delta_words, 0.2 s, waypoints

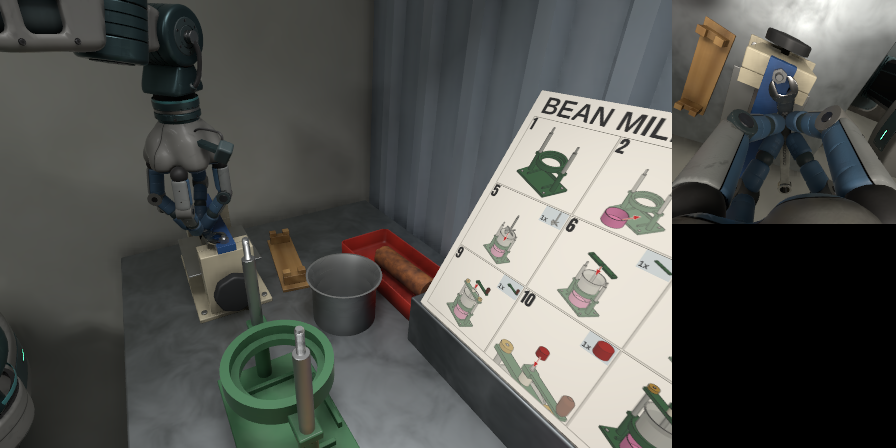R -221 282 543, -3 100 3, -100 -3 -9, 9, tips 0 -12 159, 16 0 159, 0 17 156, -14 0 156. Base. Camera 431, -1 48 88, 100 2 0

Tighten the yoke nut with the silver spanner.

R left 1 away 1 tipaway 0 close 9t500527483i463500474m500470480r529500480 B500500500
